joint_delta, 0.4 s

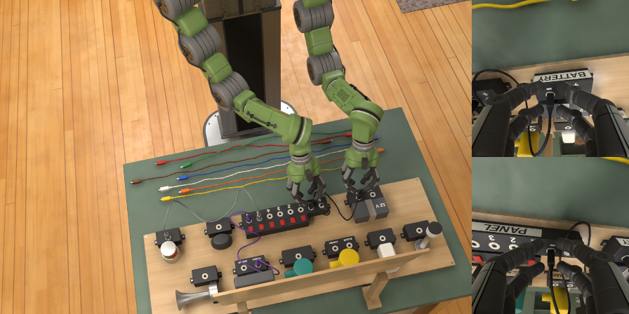R joints -30 26 7 83 133 118 68, 594 65 80, 37 6 -93, -17 99 0, 14, tips 18 -15 147, 18 15 147, -18 16 147, -18 -16 147. L joints 5 6 27 87 142 124 33, 593 222 80, 35 -6 -93, 17 99 0, 15, tips 18 16 147, 18 -15 147, -18 -16 147, -18 17 147. Torso joints 694. Base. Camera 1219 -164 1496, -49 3 -87, 19 98 -8

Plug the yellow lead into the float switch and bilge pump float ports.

R489483582511365694309500t500500499i500500500m500499500r500500500 L498466615486359674317501t500500499i500500500m500500500r500500500 B500500500
